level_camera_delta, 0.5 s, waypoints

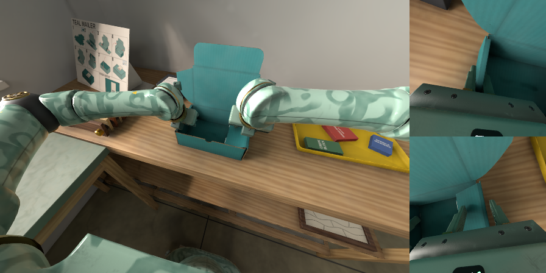R 140 335 322, 16 84 52, 95 1 -30, 53. L -66 382 392, 17 84 52, 95 0 -30, 9. Base. Head 14 50. Camera 408, 0 77 64, 100 0 0

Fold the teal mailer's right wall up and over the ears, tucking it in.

R499541503500500500479 L500503500500500500497 B500500500
